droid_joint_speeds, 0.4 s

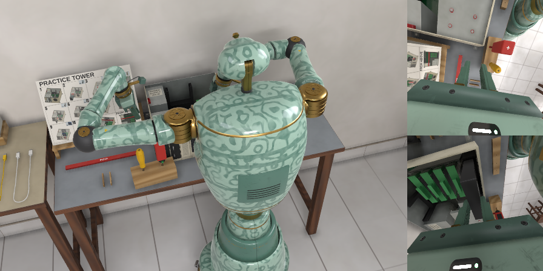R joints 99 15 -90 117 -117 89 165, 337 50 1040, 0 27 -96, -100 -3 -1, 24. L joints 93 93 -75 123 145 -112 -21, 331 384 1081, 0 -24 -97, -100 -1 0, 24. Torso joints 347. Base. Camera -1016 329 2238, 70 -11 -70, -21 -98 -6

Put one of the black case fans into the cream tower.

[-0.26, 0.00, -0.22, -0.02, -0.29, -0.20, 0.08, 1.00, 0.00, 0.00, 0.00, 0.00, 0.00, 0.00, 0.00, 0.78, 0.000, 0.000, 0.000, 0.000]
